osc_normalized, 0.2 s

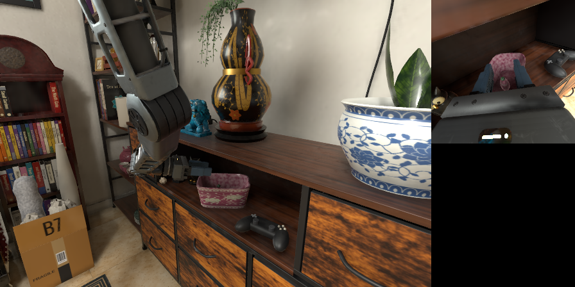R 708 168 145, 86 -47 -19, -48 -88 -2, 45. Camera 235 -404 450, 65 71 -27, 74 -67 -1

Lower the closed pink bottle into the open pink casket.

[-0.143, 0.000, 0.126, 0.056, 0.137, 0.080, 0.05]
